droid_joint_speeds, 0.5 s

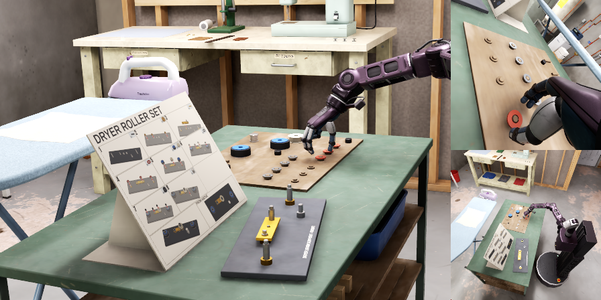R joints 95 75 -113 71 127 -45 -52, 500 -450 42, 0 0 -100, 87 50 0, 41, tips 12 12 104, 20 66 106, 5 66 105, -9 34 55, -18 33 49. Torso joints 536. Base. Camera 116 1524 609, 31 -91 -27, -95 -30 -5

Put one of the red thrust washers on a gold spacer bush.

[-0.14, -0.04, 0.03, -0.07, 0.11, 0.07, -0.12, 0.49, 0.000, 0.000, 0.000, 0.000, 0.000, 0.000, 0.000, 0.000, 0.000, 0.000, 0.000, 0.000, 0.000, 0.000, 0.000, 0.000, 0.000, 0.000, 0.000]
